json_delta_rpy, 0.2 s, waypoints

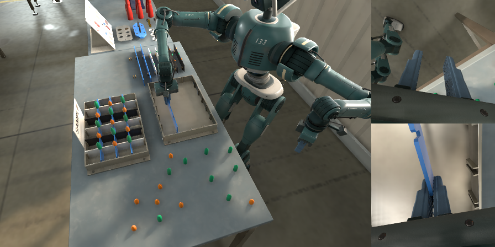R 475 -167 67, -1 -2 -100, 93 -37 0, 4. L 275 445 175, 1 0 -100, 96 27 0, 32. Base. Camera 931 558 898, -40 -50 -76, -78 62 0

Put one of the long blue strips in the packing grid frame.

{"right": {"position": {"x": -0.1, "y": -0.2, "z": -6.1}, "rotation": {"roll": 0.6, "pitch": -0.5, "yaw": 0.0}, "grip": 0.00}, "left": {"position": {"x": 0.1, "y": 0.3, "z": -0.2}}}
